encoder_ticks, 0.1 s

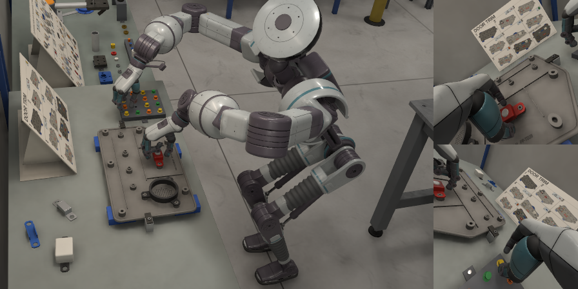R joints 113 65 -72 122 70 -65 31, 696 -219 63, 0 0 -100, 89 46 0, 14, tips 21 34 153, 23 81 154, 8 55 93. L joints -19 139 55 133 63 -66 98, 631 90 67, -1 0 -100, -100 0 1, 29, tips 22 -24 153, 22 -92 155, 9 -54 92. Torso joints 281. Base. Camera 952 1518 1348, -27 -72 -64, -96 28 10
3331,2792,1229,3436,2846,1306,2398,14,21,34,153,23,81,154,8,55,93,1828,3625,2675,3565,2760,1298,3167,29,22,-24,153,22,-92,155,9,-54,92,281,0,0,2048

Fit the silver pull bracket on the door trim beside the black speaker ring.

3331,2792,1229,3436,2846,1306,2398,14,21,34,153,23,82,155,8,55,93,1832,3625,2676,3565,2765,1297,3164,29,22,-23,153,22,-92,155,9,-54,92,281,0,0,2048
